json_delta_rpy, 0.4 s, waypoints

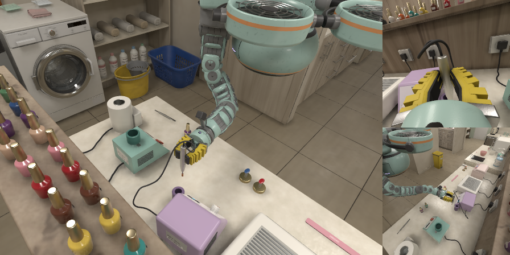R 351 494 171, 58 82 0, 82 -58 0, 16. Camera 354 1017 732, -3 -76 -65, -100 0 5

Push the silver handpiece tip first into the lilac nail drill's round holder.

{"arm": {"position": {"x": 8.3, "y": 36.5, "z": -2.2}, "grip": 0.14}}
